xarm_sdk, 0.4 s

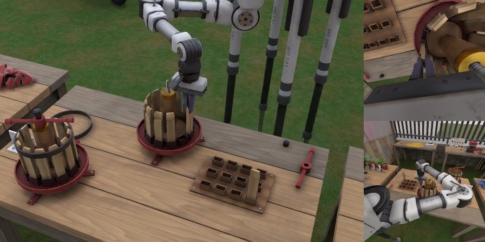R 625 140 189, 1 1 -100, 49 -87 0, 8. Base. Camera 1329 1016 1016, -48 -62 -62, -79 61 -1
arm.set_servo_cartesian([625.5, 140.2, 189.3, -179.9, -0.5, 29.1])
arm.set_gripper_position(61)
base.move(0.0, 0.0, 0.0)

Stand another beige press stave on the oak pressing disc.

arm.set_gripper_position(192)
base.move(0.1, 0.1, 0.0)
